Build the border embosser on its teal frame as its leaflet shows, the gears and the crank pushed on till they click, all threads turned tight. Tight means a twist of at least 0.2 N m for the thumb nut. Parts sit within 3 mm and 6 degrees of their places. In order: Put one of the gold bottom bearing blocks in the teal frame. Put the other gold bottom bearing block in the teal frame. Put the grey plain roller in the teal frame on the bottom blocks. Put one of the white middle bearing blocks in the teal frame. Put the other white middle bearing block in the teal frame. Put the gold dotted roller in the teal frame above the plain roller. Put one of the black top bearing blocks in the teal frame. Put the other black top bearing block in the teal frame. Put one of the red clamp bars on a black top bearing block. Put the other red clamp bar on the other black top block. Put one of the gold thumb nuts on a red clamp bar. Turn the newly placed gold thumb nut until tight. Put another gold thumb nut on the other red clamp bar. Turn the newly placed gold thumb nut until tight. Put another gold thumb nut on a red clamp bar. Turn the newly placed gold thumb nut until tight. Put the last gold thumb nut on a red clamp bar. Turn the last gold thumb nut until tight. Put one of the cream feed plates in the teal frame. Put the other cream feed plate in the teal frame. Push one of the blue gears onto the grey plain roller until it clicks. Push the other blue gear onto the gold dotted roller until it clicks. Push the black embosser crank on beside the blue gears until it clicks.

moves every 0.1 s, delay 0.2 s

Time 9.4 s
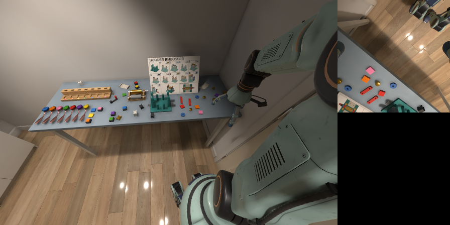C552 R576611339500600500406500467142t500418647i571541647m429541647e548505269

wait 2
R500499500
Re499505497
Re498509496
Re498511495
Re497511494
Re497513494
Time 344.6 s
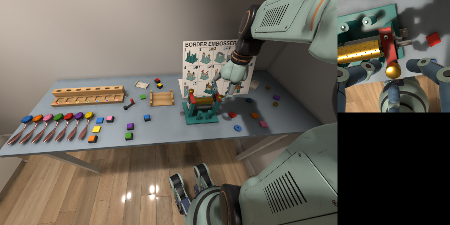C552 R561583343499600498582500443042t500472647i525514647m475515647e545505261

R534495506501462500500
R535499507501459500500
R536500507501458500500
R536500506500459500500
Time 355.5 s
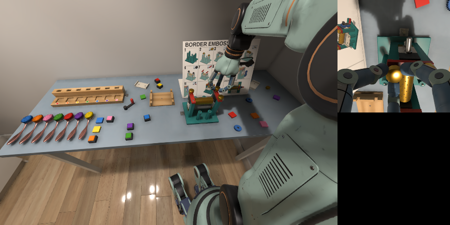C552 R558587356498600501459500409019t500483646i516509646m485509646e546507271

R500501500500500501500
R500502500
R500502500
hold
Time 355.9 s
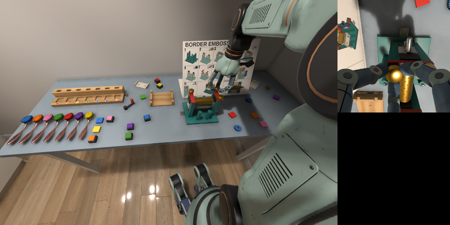C552 R558588356498600501459500409019t500483646i517509646m486509646e547507271

R499501500
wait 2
R500501500499525500500
R500501500499549500500
R499501500499559501500
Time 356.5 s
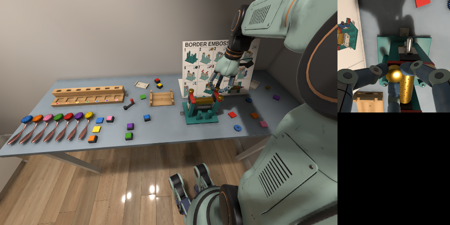C552 R558588356498600501447499415019t500483646i517509646m486509646e546507271

R499501500499559501500
R499501500499559500500m515490491
R499501499499559500500
R499501499499559501500
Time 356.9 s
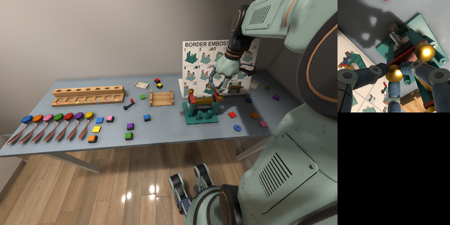C552 R558588356498600501403498477019t500483646i517508646m486509646e546507271

R499501500499560501500
R499501500499560501500
R498501500499559501500
R498501500499559501500i484493492
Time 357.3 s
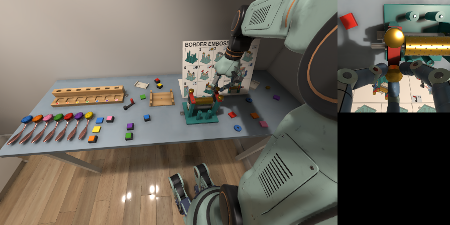C552 R559588356499600501428498570019t500482646i517508646m486508646e546507271

R498501500499559501500
R498501500499559501500
R498501500499559501500
R498501501499559500500
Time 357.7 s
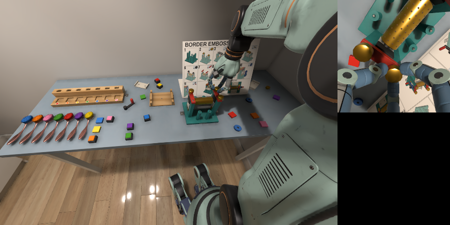C552 R559588356499600501498499600019t500482646i516509646m485508646e546507271

R498501501499560500500
R498501501500559501500
R498501501500559501500
R499501501499560500500
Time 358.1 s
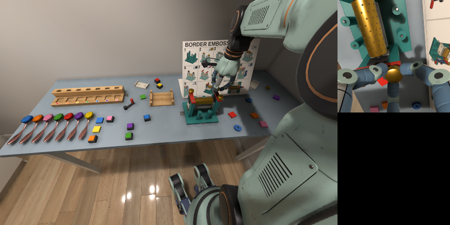C552 R559588356499600500583501556019t500483646i516509646m485508646e546507271

R499501501499560500500
R499501501500559501500
R499501501500558501500
R499501501499559500500
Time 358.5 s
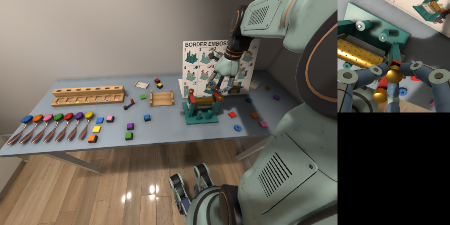C552 R558588356498600500595502470019t500483646i516509646m485509646e546507271

R499501501499559500500
R500501501499559501500
R500501501499555501500
R500501501500534500500
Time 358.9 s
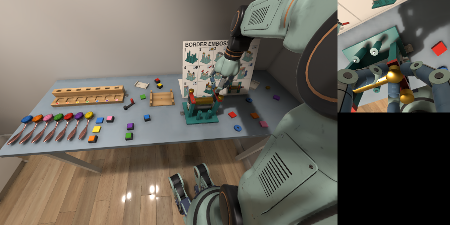C552 R558588356498600500547501412019t500483646i516509646m485509646e547507271

R500501500500513500500
hold
hold
Rt500509496i488494494m512492494
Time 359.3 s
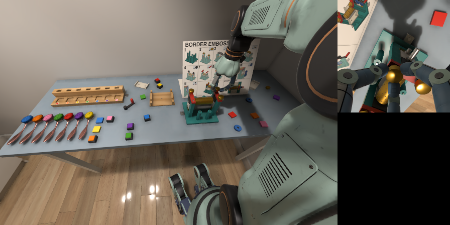C552 R558588356498600500506501400021t500482646i517510646m485509646e547507271

Rt500503498i496498498m504497498
Rt500499500i501500500m499501500
Rt500497500i502501500m497502500
Rt500495500i504502500m496502500
Rt500496500i503502500
Rm497502500
Rt500498500
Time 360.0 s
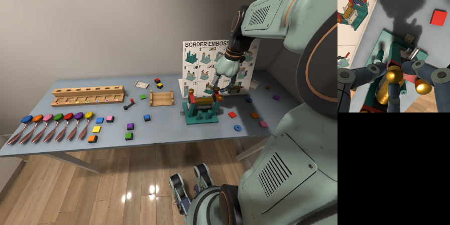C552 R558589356498600500507501400028t500478646i520511646m482511646e547507271

R500500500500496500500m498501500
R500500500501475499500
R500500500501453499500
R499500500501443500500
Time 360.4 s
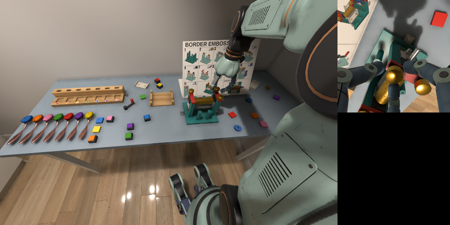C552 R558589356498600501523501403032t500476646i521512646m479512646e547507271

R499500500501442500500
R500500500501441499500
R500500500501441499500
R500500500500440500500
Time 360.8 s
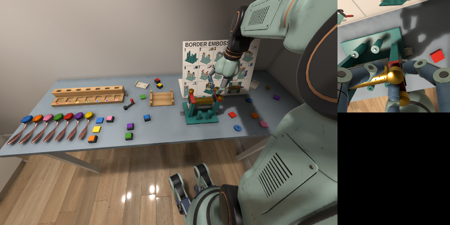C552 R558589356499600501593501464032t500476646i521512646m479512646e546507271

R500500500500440500500
R500500500501440500500
R500500500501441500500
R500500500501441500500
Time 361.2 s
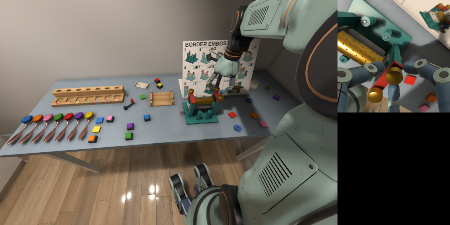C552 R558589356499600501586501551032t500476646i521512646m479512646e546507271

R500500500501442499500
R500500500501442499500
R500500500501441500500
R500500500501441500500
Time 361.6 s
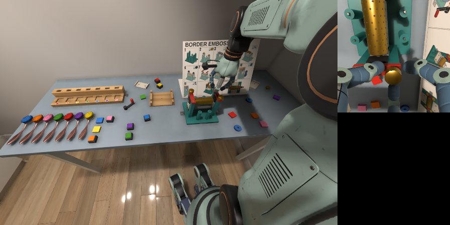C552 R558589356499600501515499599032t500476646i521512646m479512646e546507271

R500500500501441499500
R500500500501441499500
R500500500501442500500
R500500500501441500500
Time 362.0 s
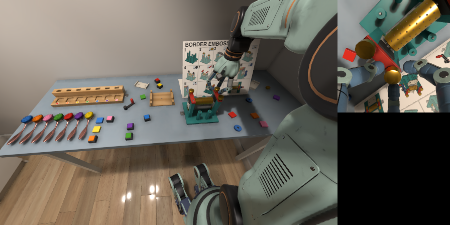C552 R558589356498600502432498574032t500476646i521512646m479512646e546507270

R500500500501441499500
R500500500501442499500
R500500500501441499500
R501500500501440499500
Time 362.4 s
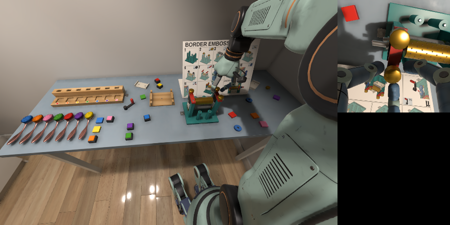C552 R558589356498600501400498506032t500476646i521512646m479512646e546507271

R500500500501441499500
R500500500501440499500
R500500500501446500500t500504500i496498500m504498500
R500500500500466500500
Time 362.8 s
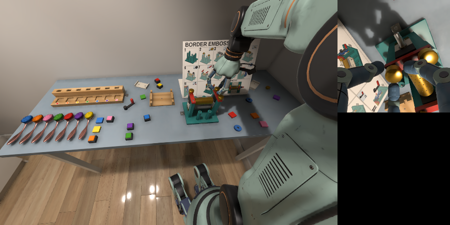C552 R558589356498600501434499425032t500476646i521512646m479512646e546507271

R500500500500488500500i496498500m504498500
Rt500504500i496498500m504497500
Ri500501500m504497500
Rt500502500i501500500m504497500
